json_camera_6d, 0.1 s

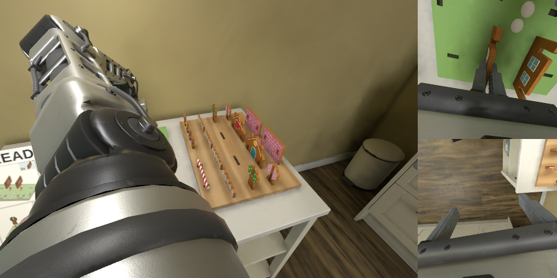R 305 62 196, 0 78 63, -44 -57 70, 110. L -286 -36 745, 0 78 62, -96 17 -22, 7. Base. Head 64 39. Camera 519, 0 -78 -63
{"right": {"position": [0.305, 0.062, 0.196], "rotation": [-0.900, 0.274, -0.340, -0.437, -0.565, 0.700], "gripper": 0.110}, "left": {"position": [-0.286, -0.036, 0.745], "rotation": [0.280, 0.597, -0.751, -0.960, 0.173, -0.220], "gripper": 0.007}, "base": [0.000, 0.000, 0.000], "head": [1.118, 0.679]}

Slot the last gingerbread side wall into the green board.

{"right": {"position": [0.305, 0.062, 0.196], "rotation": [-0.900, 0.274, -0.340, -0.437, -0.565, 0.700], "gripper": 0.110}, "left": {"position": [-0.286, -0.033, 0.747], "rotation": [0.280, 0.597, -0.752, -0.960, 0.175, -0.219], "gripper": 0.000}, "base": [0.000, 0.000, 0.000], "head": [1.118, 0.679]}
